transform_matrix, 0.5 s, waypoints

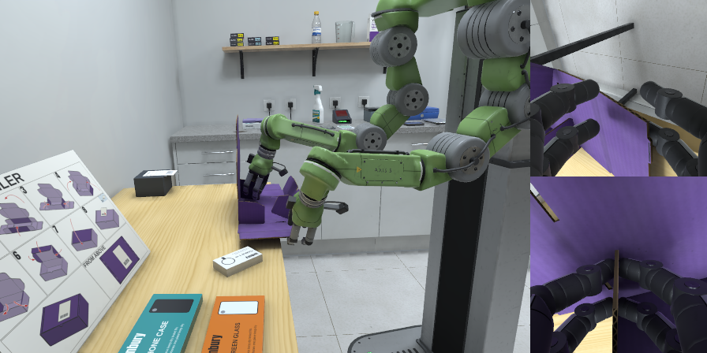R 520 -310 24, 32 -20 -93, 52 85 -1, 0, tips 18 -7 145, 18 5 145, -18 3 144, -18 -8 145. L 464 54 32, 3 -61 -79, 26 77 -59, 32, tips 18 24 147, 18 -23 147, -18 -24 147, -18 24 147. Base. Camera 707 860 404, -19 -95 -26, -98 21 -4
right matrix: -0.794 0.520 0.315 0.520 0.480 0.854 -0.200 -0.310 -0.373 -0.007 -0.928 0.024; gripper: 0.000; thumb: 0.018 -0.007 0.145; index: 0.018 0.005 0.145; middle: -0.018 0.003 0.144; ring: -0.018 -0.008 0.145
left matrix: -0.964 0.263 0.032 0.464 0.189 0.766 -0.615 0.054 -0.186 -0.587 -0.788 0.032; gripper: 0.032; thumb: 0.018 0.024 0.147; index: 0.018 -0.023 0.147; middle: -0.018 -0.024 0.147; ring: -0.018 0.024 0.147
base: 0.000 0.000 0.000

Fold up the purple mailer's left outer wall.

right matrix: -0.803 0.520 0.290 0.515 0.486 0.854 -0.188 -0.310 -0.345 -0.010 -0.938 0.009; thumb: 0.019 0.024 0.124; index: 0.018 -0.037 0.110; middle: -0.018 -0.038 0.109; ring: -0.018 0.036 0.111
left matrix: -0.959 0.270 -0.083 0.501 0.254 0.695 -0.673 0.032 -0.125 -0.667 -0.735 0.087; ring: -0.018 0.023 0.147
base: 0.000 0.000 -0.001
